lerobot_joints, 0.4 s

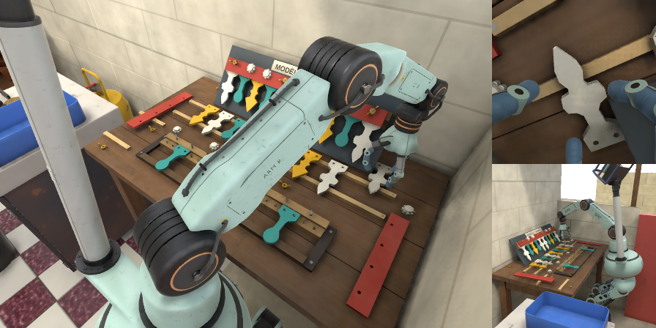R joints 19 43 66 0 69 -53, 531 -210 55, -16 -1 -99, 82 55 -13, 74, tips 0 -45 147, 39 22 147, -39 22 146. Torso joints 184. Base. Camera -157 -234 676, 55 43 -71, 60 -80 -2
{"j1.pos": 19.5, "j2.pos": 43.2, "j3.pos": 66.2, "j4.pos": 0.2, "j5.pos": 68.7, "j6.pos": -53.0, "grip.pos": 52, "thumb_x.pos": 0.0, "thumb_y.pos": -45.2, "thumb_z.pos": 146.7, "index_x.pos": 38.7, "index_y.pos": 22.3, "index_z.pos": 146.8, "middle_x.pos": -38.8, "middle_y.pos": 22.4, "middle_z.pos": 146.5, "t1.pos": 183.6, "forward.pos": 0.0, "left.pos": 0.0, "turn_left.pos": 0.0}

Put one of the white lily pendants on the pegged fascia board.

{"j1.pos": 19.3, "j2.pos": 43.6, "j3.pos": 65.5, "j4.pos": 0.7, "j5.pos": 69.6, "j6.pos": -51.0, "grip.pos": 52, "thumb_x.pos": 0.0, "thumb_y.pos": -45.3, "thumb_z.pos": 146.6, "index_x.pos": 38.6, "index_y.pos": 22.5, "index_z.pos": 146.6, "middle_x.pos": -38.6, "middle_y.pos": 22.4, "middle_z.pos": 147.1, "t1.pos": 183.6, "forward.pos": -0.1, "left.pos": 0.2, "turn_left.pos": 0.0}
